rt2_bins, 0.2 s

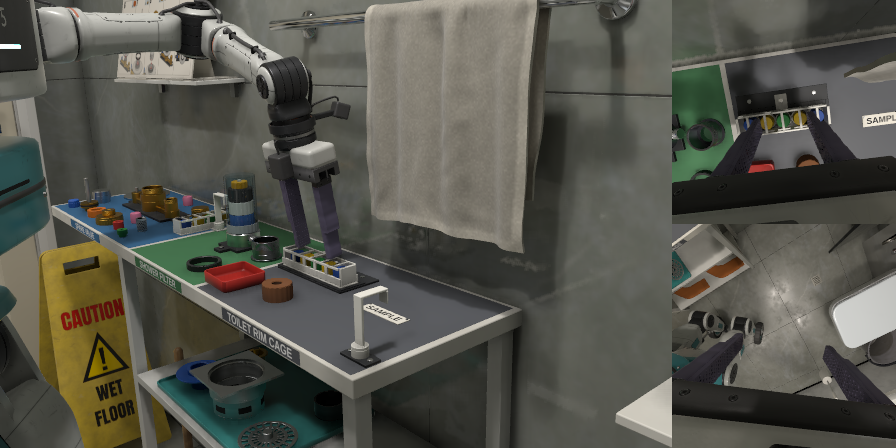R 263 -390 313, 0 0 -100, 0 -100 0, 128. L 485 230 56, 14 11 -98, 60 -80 0, 72. Base. Camera 514 -765 352, 0 97 -26, 100 -1 -4

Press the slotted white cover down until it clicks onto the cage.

0 128 128 128 128 128 128 0 128 128 137 129 130 110 160 128 128 128
